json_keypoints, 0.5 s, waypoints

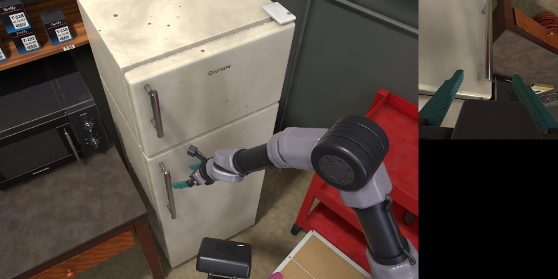R 149 581 291, -14 64 -76, -99 -17 5, 80. Camera -259 59 1306, 44 44 -78, 71 -71 0
{"arm": {"points": [166.5, 504.3, 381.4, 198.4, 589.0, 288.1, 99.9, 572.4, 293.0]}}

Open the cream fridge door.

{"arm": {"points": [151.2, 511.4, 318.4, 187.3, 615.5, 249.5, 88.2, 601.8, 249.4]}}
